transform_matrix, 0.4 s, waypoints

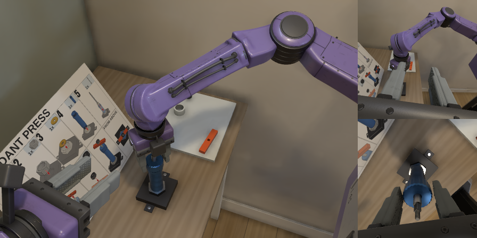R 556 -28 151, 0 0 -100, -56 -83 0, 53. L 495 198 440, 0 -95 -31, -100 0 0, 42. Base. Camera 256 383 871, 32 -58 -74, -88 -48 -1
right matrix: 0.832 -0.555 -0.002 0.556 -0.555 -0.832 -0.003 -0.028 0.000 0.004 -1.000 0.151; gripper: 0.053
left matrix: -0.001 -1.000 0.000 0.495 -0.308 0.000 -0.951 0.198 0.951 0.000 -0.308 0.440; gripper: 0.042
base: 0.000 0.000 0.000

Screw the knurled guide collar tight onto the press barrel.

right matrix: 0.981 -0.195 -0.003 0.556 -0.195 -0.981 -0.004 -0.028 -0.002 0.004 -1.000 0.151; gripper: 0.050
left matrix: -0.001 -1.000 0.000 0.495 -0.308 0.000 -0.951 0.198 0.951 -0.001 -0.308 0.440
